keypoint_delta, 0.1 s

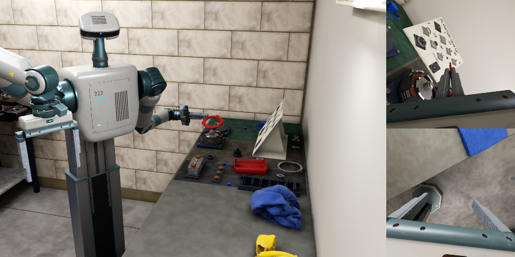R -395 465 934, 0 100 0, -75 0 -66, 128. L 87 705 2169, 96 -5 -28, -13 -95 -30, 6. Base. Camera 880, 0 34 94, 100 -1 0

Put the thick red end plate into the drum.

R500500500500500499500500499 L485533503510512542504503534
